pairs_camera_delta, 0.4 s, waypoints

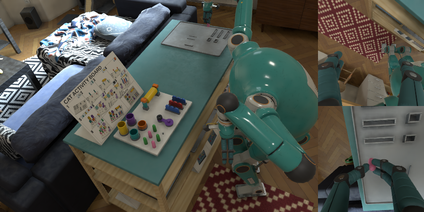R 346 -596 1946, 14 68 72, -50 67 -54, 4, tips 0 -11 144, 12 10 146, -12 11 146. L 257 150 1079, 14 68 72, 4 -73 68, 126, tips 0 75 145, 12 -74 147, -12 -74 147. Base. Camera 1923, -14 -68 -72

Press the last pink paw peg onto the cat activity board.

R: position x=-53 y=+18 z=-66 rotation rx=+0.0 ry=+0.0 rz=-0.1 grip=-4 thumb thumb_x=+0 thumb_y=+21 thumb_z=-12 index index_x=+0 index_y=-15 index_z=-7 middle middle_x=+0 middle_y=-16 middle_z=-7 | L: position x=+0 y=+0 z=+0 | base forward=+0 left=+0 turn_left=+0.0
